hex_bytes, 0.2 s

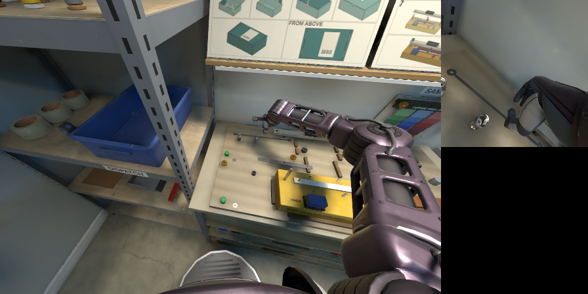R 208 480 529, 0 100 0, 15 0 99, 7, tips 14 25 91, 15 53 92, 5 36 62, -8 34 55, -18 33 50. Base. Camera 546, 0 75 66, 100 0 0

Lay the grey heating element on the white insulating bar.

7F480586180280180EE97800800800800800800800800800800800800800800800800800800
